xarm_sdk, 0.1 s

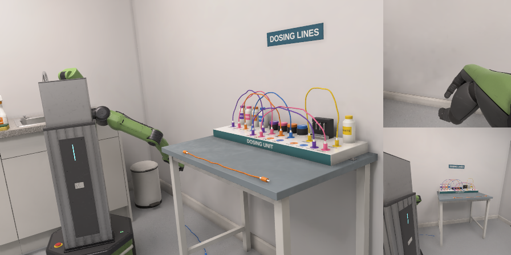R 326 -636 445, 54 13 -83, 18 -98 -4, 13, tips 15 28 124, 16 67 126, 6 43 74, -10 40 66. Base. Camera -1952 -230 1220, 95 -23 -19, -25 -96 -9
arm.set_servo_cartesian([326.1, -635.9, 444.6, -177.6, -33.5, 9.0])
arm.set_gripper_position(112)
arm.move_thumb(14.8, 27.7, 123.9)
arm.move_index(15.5, 67.2, 126.4)
arm.move_middle(6.5, 43.4, 74.0)
arm.move_ring(-10.3, 40.4, 66.2)
base.move(0.0, 0.0, 0.0)

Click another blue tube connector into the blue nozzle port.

arm.set_servo_cartesian([326.1, -636.0, 422.4, -177.4, -33.4, 9.0])
arm.set_gripper_position(111)
arm.move_thumb(14.7, 27.7, 123.9)
arm.move_index(15.4, 67.0, 126.3)
arm.move_middle(6.4, 43.3, 73.5)
arm.move_ring(-10.4, 40.4, 66.3)
